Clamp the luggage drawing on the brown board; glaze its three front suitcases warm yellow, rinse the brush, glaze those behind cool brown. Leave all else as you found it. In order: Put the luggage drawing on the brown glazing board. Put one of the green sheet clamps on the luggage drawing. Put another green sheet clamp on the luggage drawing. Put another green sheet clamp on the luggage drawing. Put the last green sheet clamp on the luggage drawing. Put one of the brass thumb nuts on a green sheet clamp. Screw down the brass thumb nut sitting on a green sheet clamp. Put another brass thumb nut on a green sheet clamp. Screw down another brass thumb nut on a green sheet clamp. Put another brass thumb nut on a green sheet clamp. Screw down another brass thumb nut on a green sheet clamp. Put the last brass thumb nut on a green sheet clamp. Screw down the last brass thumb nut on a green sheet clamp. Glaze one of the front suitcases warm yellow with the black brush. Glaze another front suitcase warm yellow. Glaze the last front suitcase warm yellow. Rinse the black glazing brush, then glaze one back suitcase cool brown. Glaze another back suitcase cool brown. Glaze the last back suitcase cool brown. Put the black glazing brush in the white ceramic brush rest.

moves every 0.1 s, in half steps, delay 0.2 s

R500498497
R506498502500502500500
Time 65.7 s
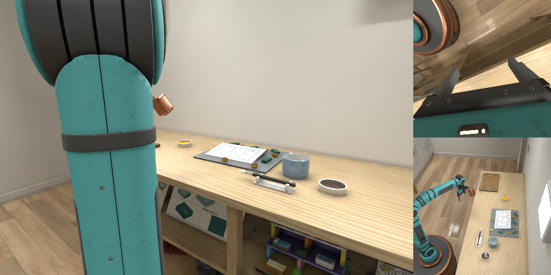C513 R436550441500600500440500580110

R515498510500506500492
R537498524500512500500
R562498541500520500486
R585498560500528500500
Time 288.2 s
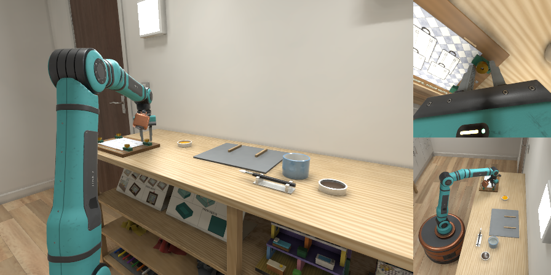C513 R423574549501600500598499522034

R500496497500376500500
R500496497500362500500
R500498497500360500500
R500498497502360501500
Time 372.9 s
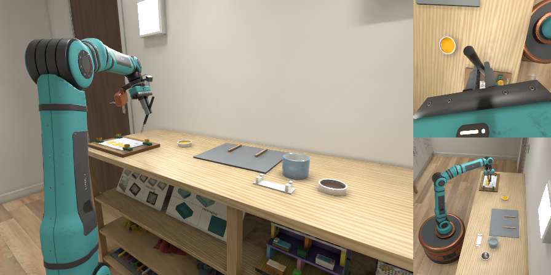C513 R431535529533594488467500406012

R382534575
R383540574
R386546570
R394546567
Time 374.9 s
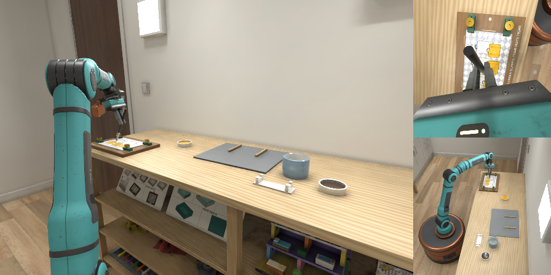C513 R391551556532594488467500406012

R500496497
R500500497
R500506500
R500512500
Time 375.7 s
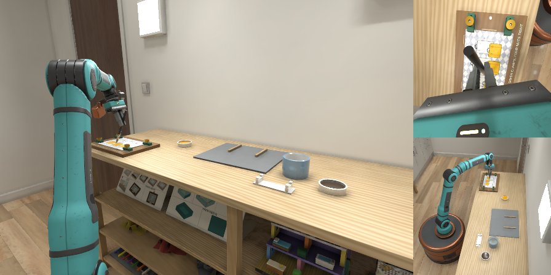C513 R391554556532594488467500406012

R511498519
R514498521
R517498524
R521496525
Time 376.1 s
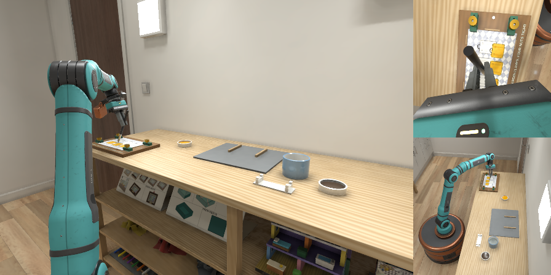C513 R392554559532594488467500406012

R523496529
R523496526
R521498522
R513496516
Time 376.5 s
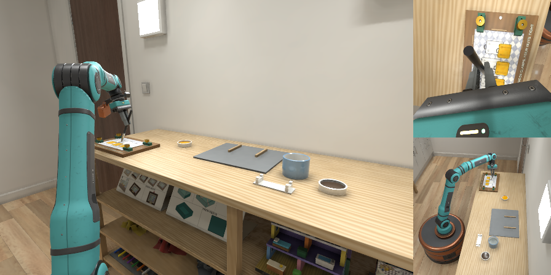C513 R396554564532594488467500406012

R501496511
R489498511
R479498514
R475498516
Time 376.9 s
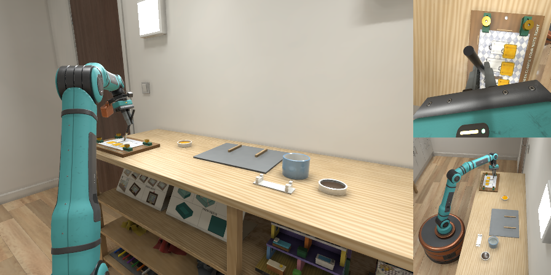C513 R398554566532594488467500406012

R474496517
R475496516
R478496515
R484498508
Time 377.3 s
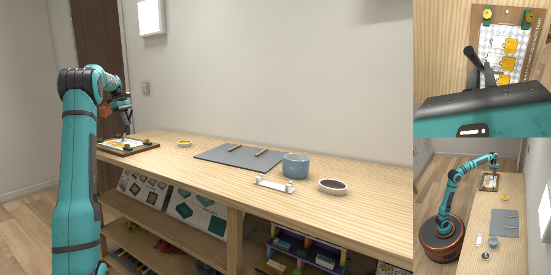C513 R393554570532594488467500406012

R488498496
R487496484
R484494475
R480496471
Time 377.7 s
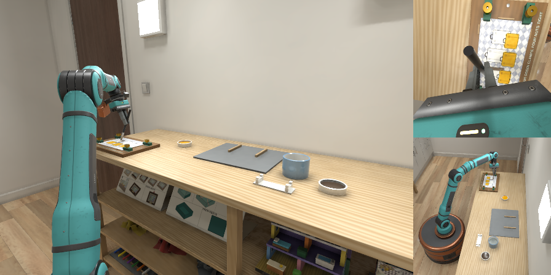C513 R391554571532594488467500406012

R478496470
R478496473
R480496477
R489498479
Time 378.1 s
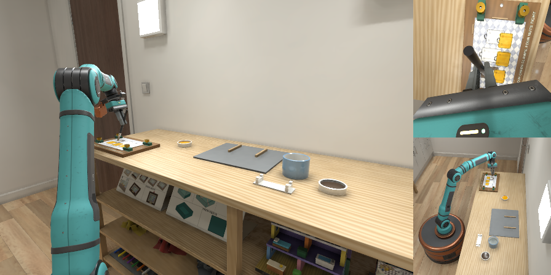C513 R387554566532594489467500406012

R502498481
R515496481
R525496479
R529496477
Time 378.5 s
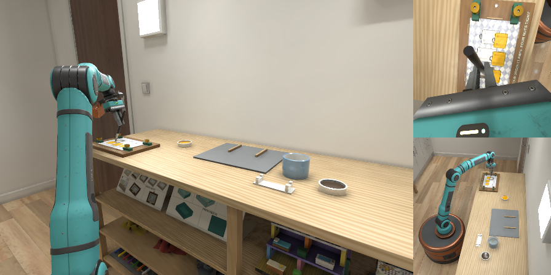C513 R386554564532594489467500406012

R527496475
R518496484
R508498499
R504498511
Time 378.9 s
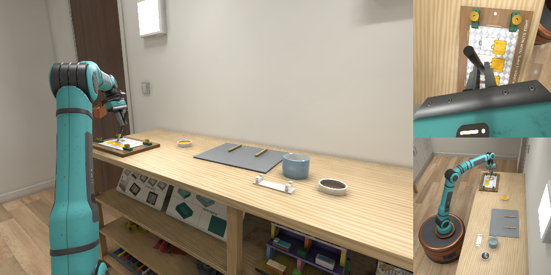C513 R391554560532594489467500406012

R508498516
R512496517
R516496518
R518496519
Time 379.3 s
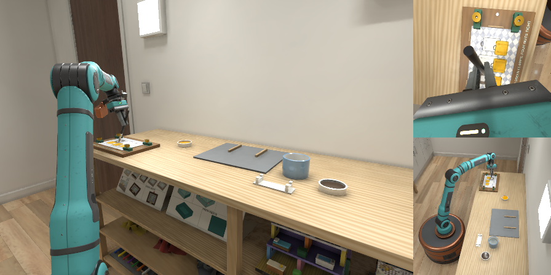C513 R392554562532594488467500406012

R521496519
R512496517
R496498518
R484498510
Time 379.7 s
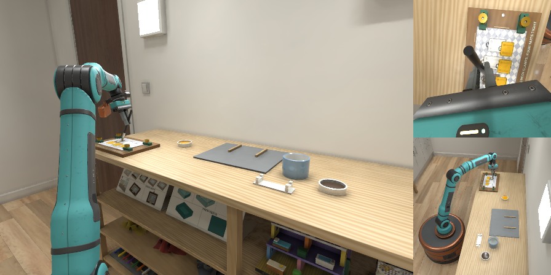C513 R395554566532594488467500406012

R481498498
R482496484
R483496474
R481496472
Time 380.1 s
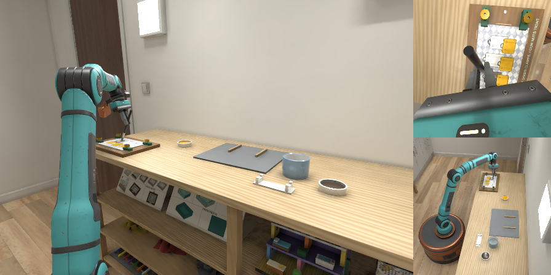C513 R393554567532594488467500406012

R484496472
R484498482
R481496495
R484496508
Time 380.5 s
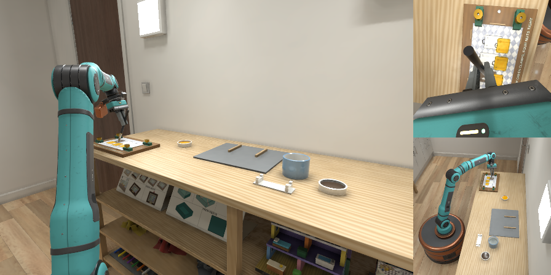C513 R391554563532594489467500406012

R496496515
R509498517
R518498519
R518498519
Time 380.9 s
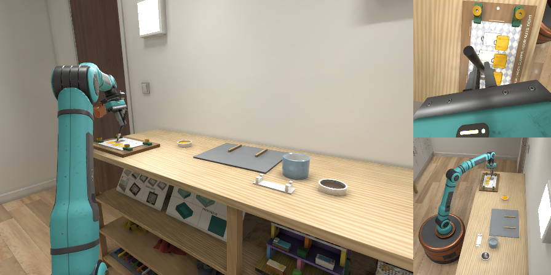C513 R389554565532594488467500406012

R516496518
R513492513
R508486506
R503484502
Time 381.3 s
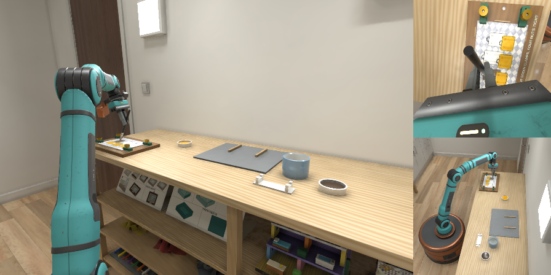C513 R392554568532594488467500406012

hold
R500492497
hold
hold
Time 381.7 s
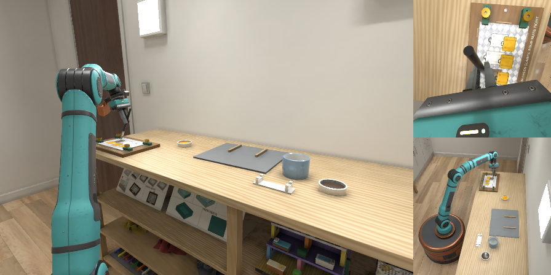C513 R392552569532594489467500406012

hold
R500486497
R502474494
R517464485
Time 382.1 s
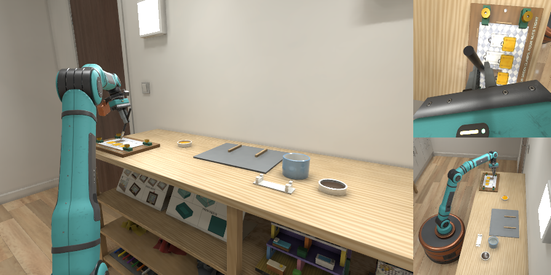C513 R392552569532594488467500406012

R536460470
R564460451
R588462434
R603466424
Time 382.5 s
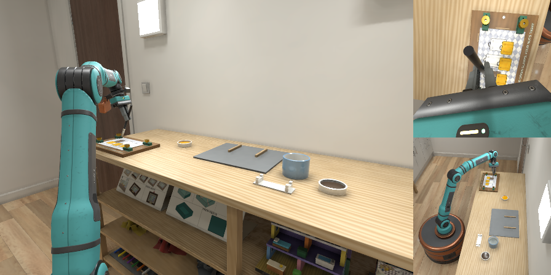C513 R397546565532594489467500406012

R610468419
R611472417
R612476416
R612480416
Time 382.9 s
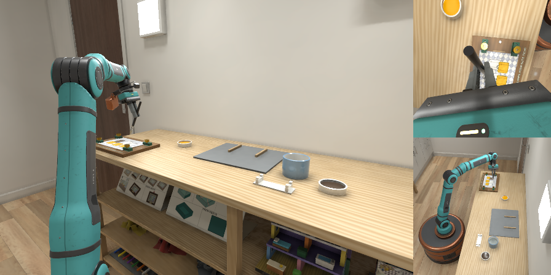C513 R415541553532594489467500406012

R612482416
R612486416
R612488416
R614492417
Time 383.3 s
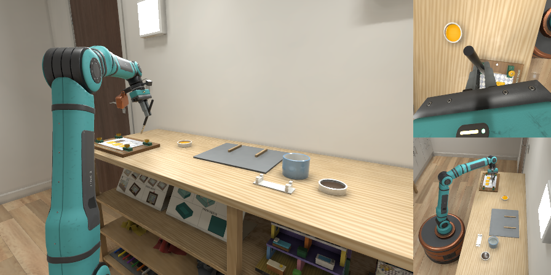C513 R434539539532594489467500406012

R615494415
R615496415
R614496414
R612496416
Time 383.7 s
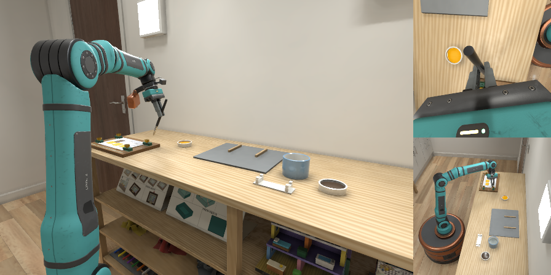C513 R454538525532594489467500406012

R612496416
R612496416
R614496417
R614496414
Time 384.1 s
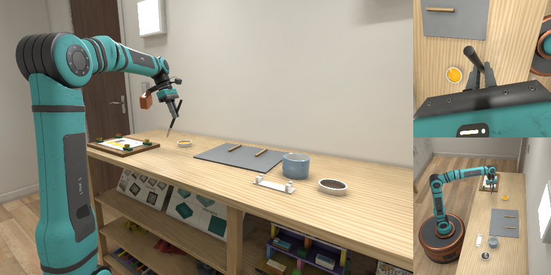C513 R473538511532594489467500406012

R615496415
R614496414
R615496415
R614496417
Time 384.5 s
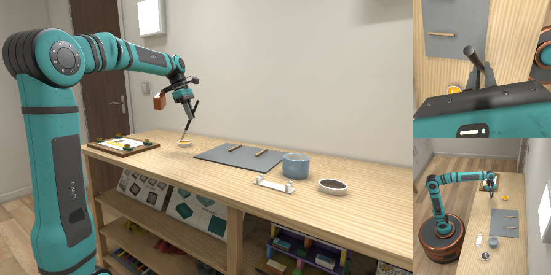C513 R492538497532594489467500406012

R614496417
R614496417
R615496415
R615496415
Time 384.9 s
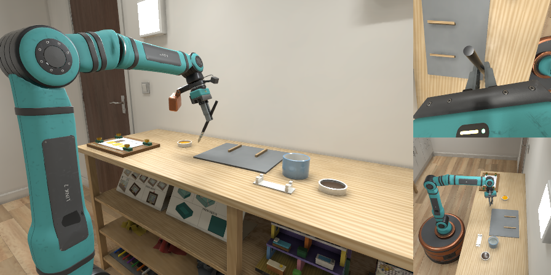C513 R511538484532594489467500406012

R615496415
R615496415
R614496417
R614496417
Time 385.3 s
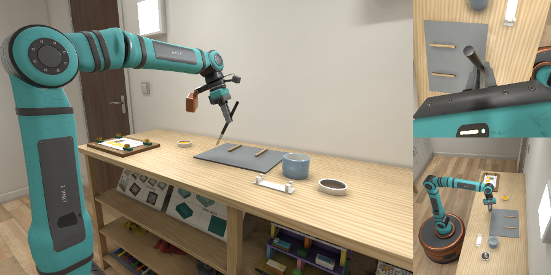C513 R528538471532594489467500406012

R614496417
R615496415
R617496416
R617496416
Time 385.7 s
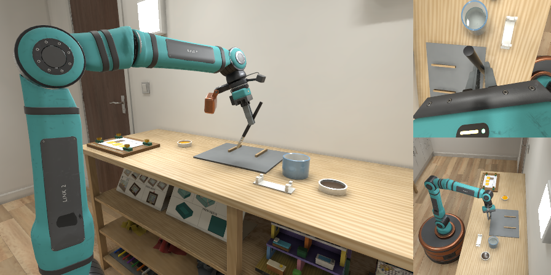C513 R549538456532594489467500406012

R616496418
R614498417
R614496417
R614498417
